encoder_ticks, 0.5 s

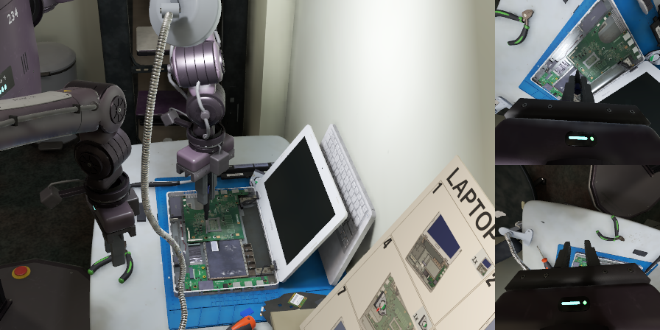R joints 115 43 -120 128 -69 7 -48, 366 -161 150, 0 0 -100, -64 77 0, 26. L joints 103 19 -114 96 -69 10 -42, 467 54 125, 0 0 -100, 48 88 0, 11. Torso joints 560. Base. Camera 718 -893 916, -14 79 -59, 98 21 4
3356,2532,680,3501,1261,2124,1497,26,3225,2266,751,3146,1264,2165,1571,11,560,0,0,2048

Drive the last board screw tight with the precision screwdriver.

3356,2532,680,3501,1261,2124,1497,26,3212,2264,745,3142,1274,2154,1570,0,560,0,0,2048
